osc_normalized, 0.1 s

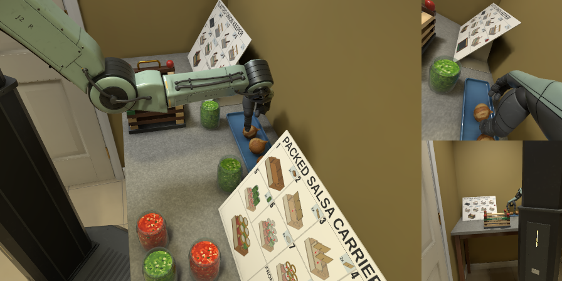R 493 469 86, 0 -1 -100, -6 100 -1, 61, tips 20 16 149, 31 96 150, 8 97 150, -14 49 80. Base. Camera 674 -303 711, -28 68 -68, 91 40 2

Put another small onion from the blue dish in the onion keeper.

[-0.003, 0.007, -0.072, 0.013, -0.001, 0.000, -0.07, 0.000, 0.000, 0.000, 0.000, 0.000, 0.000, 0.000, 0.000, 0.000, 0.000, 0.000, 0.000, 0.000, 0.000, 0.000]
